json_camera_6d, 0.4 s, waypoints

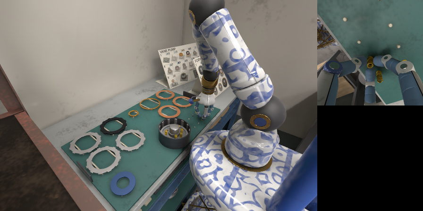R 242 58 864, 0 84 55, 15 -54 83, 15, tips 0 -15 146, 13 7 147, -13 8 147. Base. Camera 562, -1 -84 -54
{"arm": {"position": [0.242, 0.058, 0.864], "rotation": [-0.989, -0.076, 0.125, 0.147, -0.541, 0.828], "gripper": 0.015, "thumb": [0.000, -0.015, 0.146], "index": [0.013, 0.007, 0.147], "middle": [-0.013, 0.008, 0.147]}, "base": [0.000, 0.000, 0.000]}

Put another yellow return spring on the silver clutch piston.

{"arm": {"position": [0.242, 0.058, 0.864], "rotation": [-0.989, -0.077, 0.124, 0.146, -0.541, 0.828], "gripper": 0.000, "thumb": [0.000, -0.011, 0.146], "index": [0.009, 0.005, 0.147], "middle": [-0.008, 0.005, 0.147]}, "base": [0.000, 0.000, 0.000]}
